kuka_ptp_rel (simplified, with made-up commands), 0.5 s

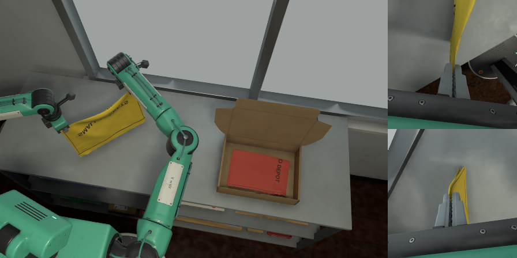R joints 89 10 -76 62 76 -97 94, 743 -26 278, 14 0 -99, -69 -72 -9, 2. L joints 107 46 -99 115 101 -88 23, 518 190 279, 1 0 -100, -70 -72 -1, 2. Torso joints 712. Base. Camera 9 -415 1457, 45 7 -89, 16 -99 0

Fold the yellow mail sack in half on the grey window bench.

R: PTP_REL {A1 2.51, A2 -12.38, A3 -2.59, A4 -13.10, A5 -0.25, A6 7.81, A7 -23.83}
R: GRIP(0.0)
L: PTP_REL {A1 3.22, A2 -0.59, A3 -0.94, A4 7.57, A5 1.12, A6 -1.20, A7 31.65}
SET_torso({t1 -5.8})
